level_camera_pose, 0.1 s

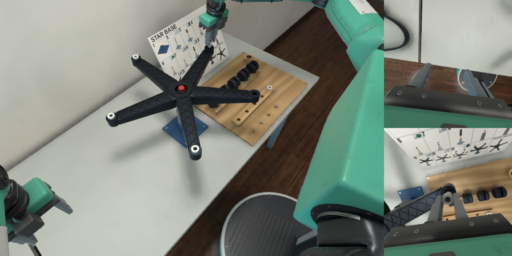R 55 566 833, -11 99 7, 71 3 71, 22. L -320 505 115, 0 100 0, 69 0 73, 72. Base. Camera 843, -3 82 57, 100 3 0
R514641458489599507571503571022 L420626279500600500569500573072 B500500500

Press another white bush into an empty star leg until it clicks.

R514645458489599507571503571000
